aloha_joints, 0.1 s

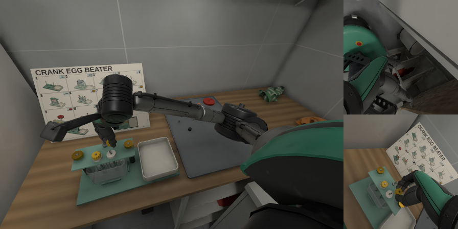R joints 61 38 -56 130 41 -99 59, 423 -56 1021, -1 -1 -100, 98 19 -1, 13, tips 15 32 125, 24 60 125, 5 60 125, -10 42 56, -22 41 51. L joints -23 17 16 81 94 -74 60, 276 231 694, 37 -91 18, -12 15 98, 96, tips 15 12 123, 21 -106 124, 4 -106 125, -13 -107 122, -28 -104 102. Torso joints 288. Base. Head -34 36. Camera 108 -48 1353, 62 -45 -64, -56 -83 5
[-0.405, 0.292, 0.271, 1.416, 1.640, -1.289, 1.052, 1.00, 0.015, 0.012, 0.123, 0.021, -0.106, 0.124, 0.004, -0.106, 0.125, -0.013, -0.107, 0.122, -0.028, -0.104, 0.102, 1.056, 0.656, -0.972, 2.260, 0.714, -1.732, 1.027, 0.14, 0.015, 0.032, 0.125, 0.024, 0.060, 0.125, 0.005, 0.060, 0.125, -0.010, 0.042, 0.056, -0.022, 0.041, 0.051, 0.288, 0.000, 0.000, 0.000, -0.592, 0.630]

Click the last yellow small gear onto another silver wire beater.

[-0.405, 0.292, 0.271, 1.418, 1.639, -1.289, 1.052, 1.00, 0.015, 0.012, 0.123, 0.021, -0.106, 0.124, 0.004, -0.106, 0.125, -0.013, -0.107, 0.122, -0.028, -0.104, 0.102, 1.040, 0.644, -0.996, 2.260, 0.684, -1.724, 1.042, 0.00, 0.017, 0.054, 0.117, 0.022, 0.050, 0.122, 0.005, 0.049, 0.120, -0.011, 0.042, 0.057, -0.021, 0.041, 0.052, 0.288, 0.000, 0.000, 0.000, -0.592, 0.629]
